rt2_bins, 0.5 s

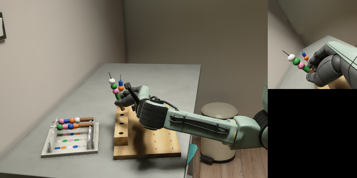R 517 -290 113, 64 -68 -36, -69 -72 13, 10, tips 19 41 149, 31 69 150, 8 70 149, -14 49 71. Camera 587 813 567, -10 -93 -35, -99 12 -5

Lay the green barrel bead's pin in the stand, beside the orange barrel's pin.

0 172 148 144 136 200 134 255 128 128 128 128 127 128 128 128 128 128 129 126
